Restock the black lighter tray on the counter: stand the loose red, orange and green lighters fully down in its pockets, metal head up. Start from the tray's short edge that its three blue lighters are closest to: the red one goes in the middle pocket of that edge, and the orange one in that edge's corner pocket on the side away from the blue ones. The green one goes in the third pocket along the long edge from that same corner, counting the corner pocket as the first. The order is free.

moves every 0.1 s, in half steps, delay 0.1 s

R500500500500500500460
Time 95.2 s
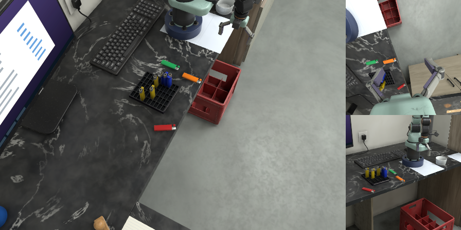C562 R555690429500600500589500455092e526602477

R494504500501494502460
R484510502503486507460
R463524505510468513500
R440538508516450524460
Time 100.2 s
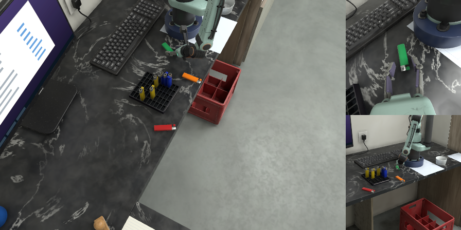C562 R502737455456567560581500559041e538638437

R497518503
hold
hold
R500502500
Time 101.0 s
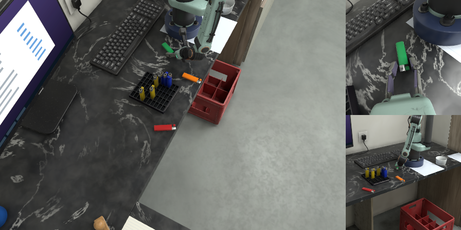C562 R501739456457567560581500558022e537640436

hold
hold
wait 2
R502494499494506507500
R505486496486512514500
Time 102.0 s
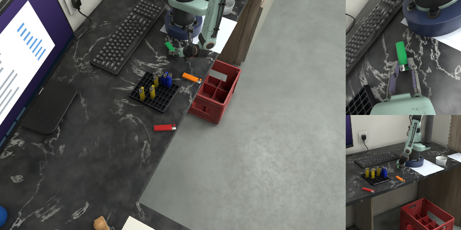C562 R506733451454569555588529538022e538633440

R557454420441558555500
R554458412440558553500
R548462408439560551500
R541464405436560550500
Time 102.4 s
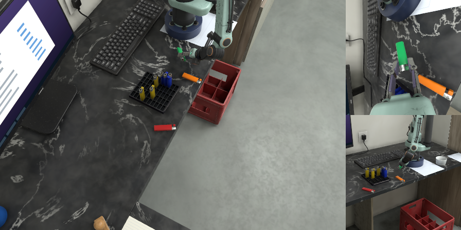C562 R515725436449572547578562491022e541630444

R529466403434562549500
R518466404433562547500
R502470406432564546500
R489472407432564544500
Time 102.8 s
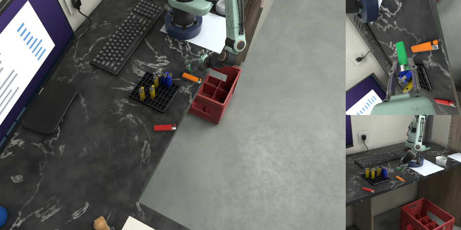C562 R519720419444573538546566441022e544633443

R474476411429562543500
R459478413427562539500
R445482419427562537500
R430486425426562535500
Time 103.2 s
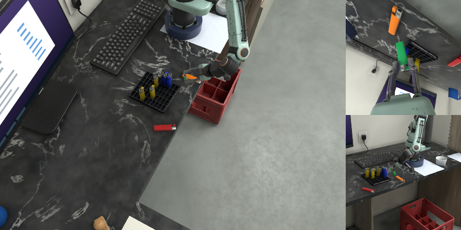C562 R513716404439574529503539408022e543638439

R417494435427560533500
R407502443428558530500
R407510459435552525500
R418518474446544521500
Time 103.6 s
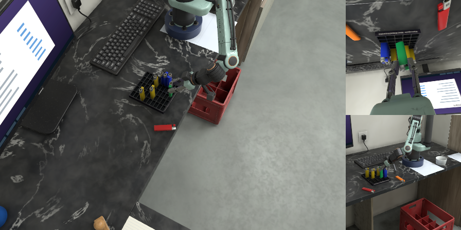C562 R498716394434573521465495406022e535641434

R440524486460530514500
R464524496473520509500
hold
R494508500
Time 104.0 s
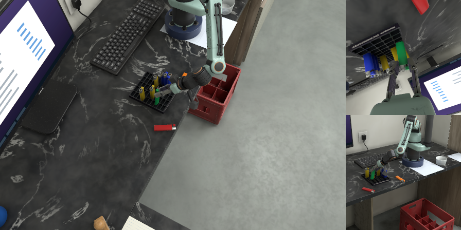C562 R490719392432572517453475415022e530643432

R498502501
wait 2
R500502500
R500506500
R500512500498500501500
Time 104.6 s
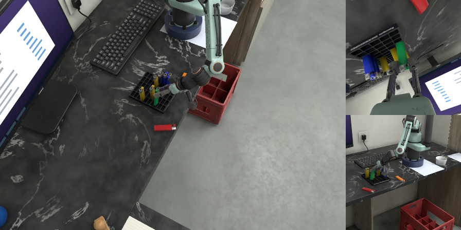C562 R490720392432572517453475415022e530643432

R502514499
R501512502
R501510502502500499500
R501506502504500498500
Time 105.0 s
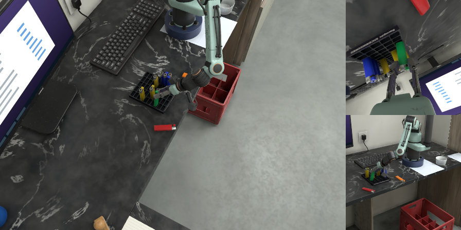C562 R490722392432572516453474416022e529644432

R499504498508500494500
R497500493514500492500
R494500490518500490500
R494502490520500490500
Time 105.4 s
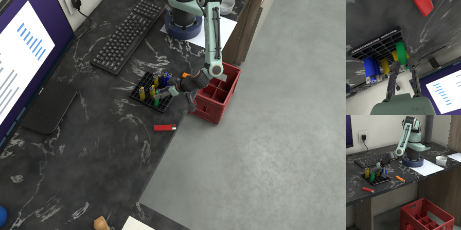C562 R489722392434573520452481414022e529647430

R495506489520500490500
R495508489518500490500
R496508491514500492500
R495510493510500494500
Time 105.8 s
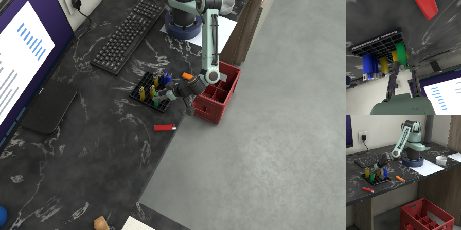C562 R489723390439574529451493413022e529653428

R497512497507500495500
hold
R499506498502500499500
hold
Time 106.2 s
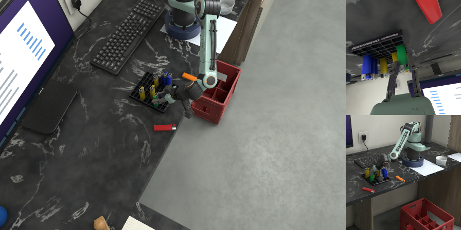C562 R488725390441574532451498413022e529656428

hold
R500500500
hold
R500500500500500500519
hold
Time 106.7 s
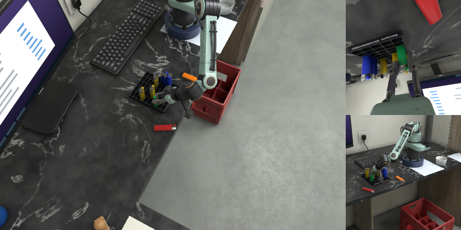C562 R488725389441574532451498413022e529656428

hold
hold
hold
hold
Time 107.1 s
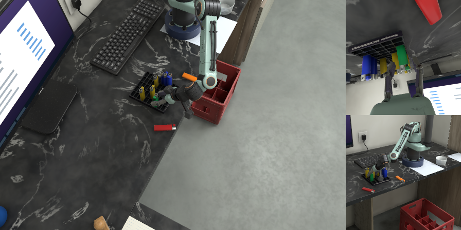C562 R488725389441574532451498413041e529656428

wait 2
R504496500507492497500
R509490501514482492500
R520480502529464486500
R530474509541448479500
R541474520554436473500
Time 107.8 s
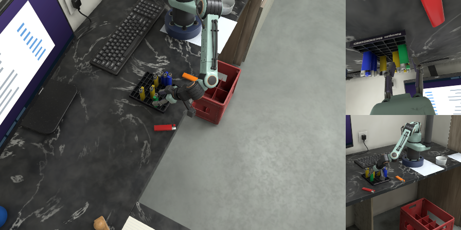C562 R490723390440574532463510408041e532653429

R545478531561428470500
R551482539566424470500
R552486546566422470500
R555490549565424469500
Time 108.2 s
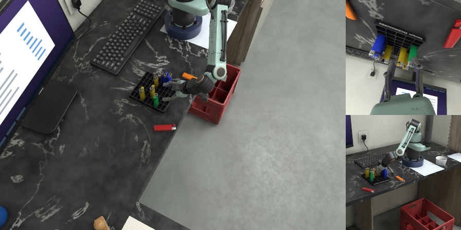C562 R498719395439572532509546412041e539646434

R553494549567424468500
R555498549567424468500
R555502549568424470500
R554504547568426470500
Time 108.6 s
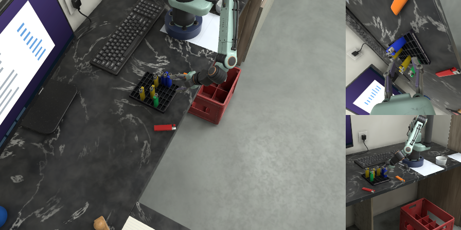C562 R507718403438571532553569450041e547641440

R554508547569426469500
R553510543569426469500
R554514540569426469500
R550516536569426469500
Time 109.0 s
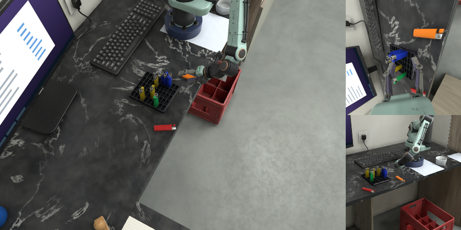C562 R517720411436570533575565508041e554640446

R549520534571426468500
R546526528571428468500
R543532525569430469500
R534538518561436470500
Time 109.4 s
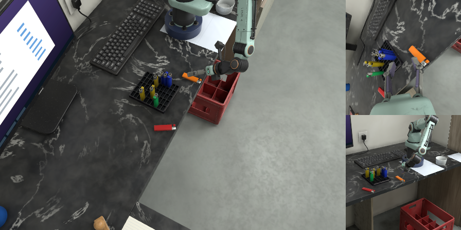C562 R525724417434568533569536563041e560643449

R523542514554446473500
R512538508540460481500
R505532507526474489500
R500520504
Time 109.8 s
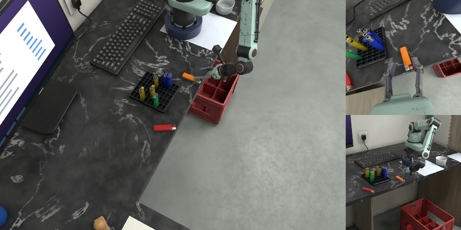C562 R529730419434567533548504588041e563648449

hold
hold
hold
R498512501502500499500
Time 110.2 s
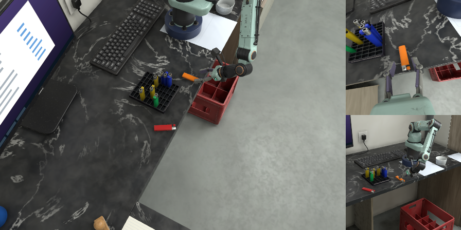C562 R529732420433567533545500589041e563649449

R496522502
R494532502
R494532502
R494528502
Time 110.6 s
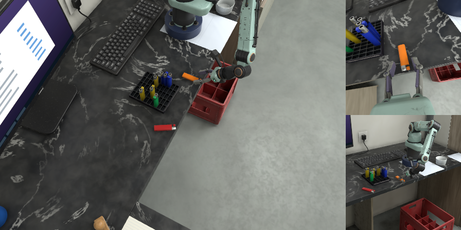C562 R528736420433567534545499589041e563652448

R494520502
hold
hold
hold
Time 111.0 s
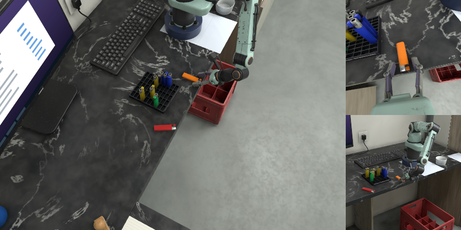C562 R527739420433567534545499589041e563653447

R500500500499500498460
hold
hold
hold
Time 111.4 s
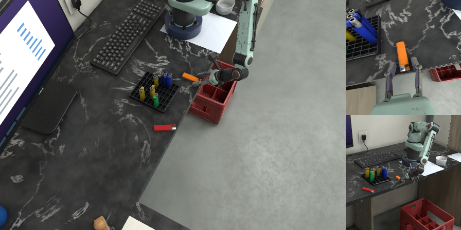C562 R527739420434567533545499589024e563653447

hold
hold
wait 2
R500494500493508505500
R499484498484516509500
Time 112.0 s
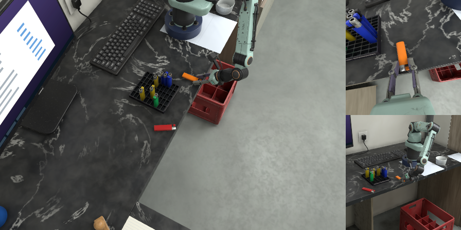C562 R527739420434567533546500589022e562653447

R495472493466532516500
R491460489449546523500
R485454480434560530500e492466506
R480452474427566533500
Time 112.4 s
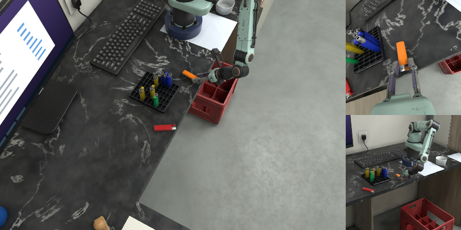C562 R526733418434568532564529572022e561648447

R474454468424570532500
R470458465422572532500
R466460460422572531500
R465464458422572531500
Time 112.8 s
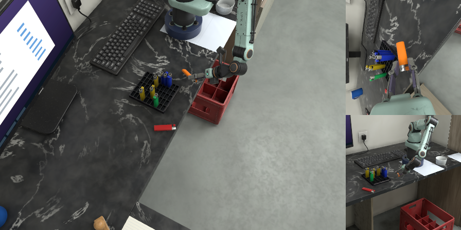C562 R521725412434569529575564519022e557643446

R464466456422574531500
R464468454422574531500
R461470453421574529500
R459472454421574529500
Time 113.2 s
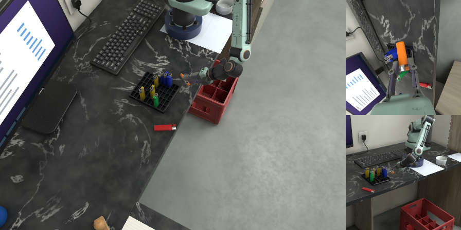C562 R515720405433570525557570456022e552642443

R459476454422574526500
R459478454422574526500
R457482455421574524500
R456486458421574524500
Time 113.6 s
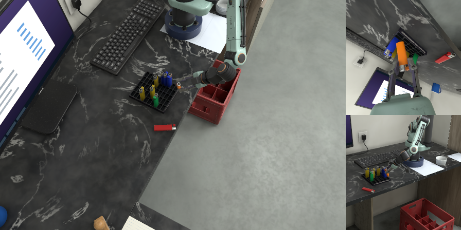C562 R508716397433571522517544412022e546642439

R455494460420574522500
R456502462422572522500
R459512469430566520500
R465520478442556516500
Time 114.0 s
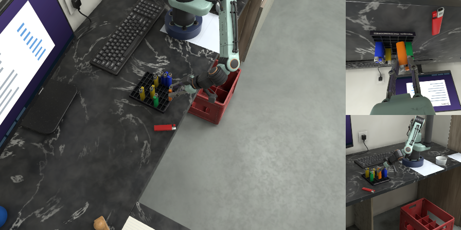C562 R500716390432571519472499404022e540645435

R472524490457542511500
R481522497471528508500
R489514500484514504500
R496508502
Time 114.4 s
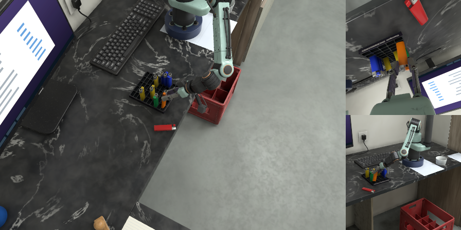C562 R496719389432571518454478414022e536647432

hold
hold
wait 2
R500504500
R500510500
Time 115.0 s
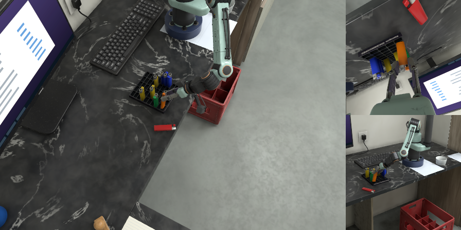C562 R496720389432571517454477414022e536647432

R502514499499498498500
R502514499
R500510500
R501508502502500499500
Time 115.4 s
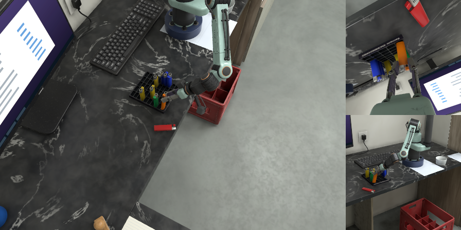C562 R496722389433572517455477414022e535648432

R501504502504500498500
R498502496509500496500
R497500493514500492500
R494502490520500490500
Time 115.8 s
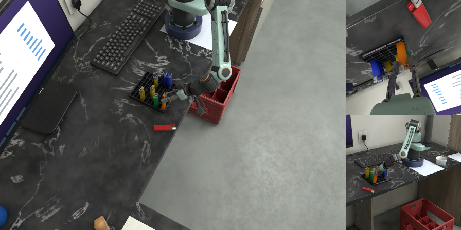C562 R496723388434572520454482413022e535650431

R494504490521500489500
R494506490520500490500
R494508492516500491500
R497510493512500493500
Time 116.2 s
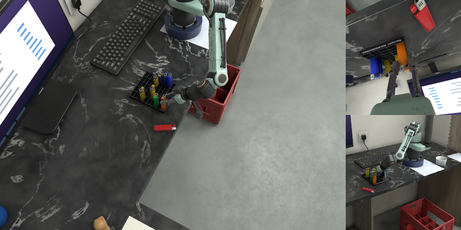C562 R495724387439574528453495412022e534657429

R498512494510500494500
R498512494
hold
R499504498502500499500
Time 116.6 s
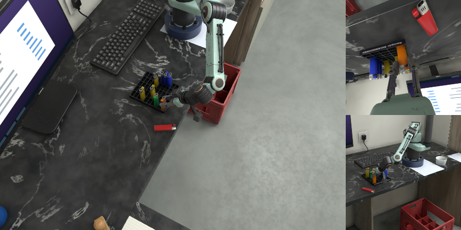C562 R495725386441574532453501412022e533661428

R500502500
hold
hold
R500502500500500500519
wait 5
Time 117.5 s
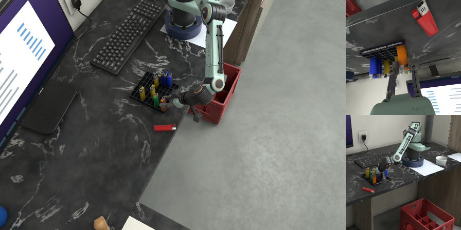C562 R495725386441574532453501412022e533661428

hold
hold
hold
hold
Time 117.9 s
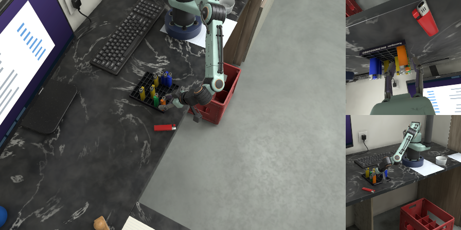C562 R495726386441574532453501412041e533662428

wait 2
R504494498505492496500
R507490497512478493500
R513482495527456487500
R519476494542438480500
